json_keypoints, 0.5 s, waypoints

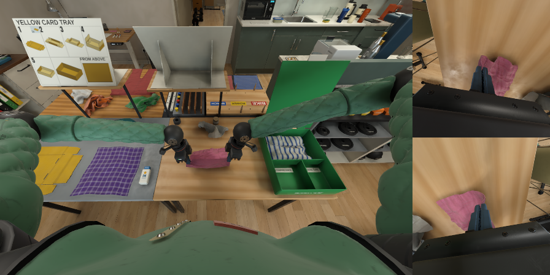R 501 -123 101, -9 17 -98, -100 1 10, 2. L 487 98 100, -9 -21 -97, 100 0 -9, 2. Base. Head 0 52. Camera 139 0 763, 61 0 -79, 0 -100 0
{"right": {"points": [512.0, -143.7, 218.7, 511.7, -123.0, 100.0, 490.0, -122.9, 102.1]}, "left": {"points": [497.9, 123.5, 216.7, 497.9, 98.2, 98.9, 476.1, 98.3, 100.9]}, "base": [0.0, 0.0, 0.000], "head": [0.002, 0.906]}

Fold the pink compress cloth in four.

{"right": {"points": [443.7, -145.1, 197.5, 460.5, -124.5, 80.1, 440.2, -124.3, 78.9]}, "left": {"points": [425.3, 124.0, 195.9, 443.9, 98.7, 79.4, 420.0, 98.8, 78.1]}, "base": [0.0, 0.2, 0.000], "head": [0.000, 0.905]}
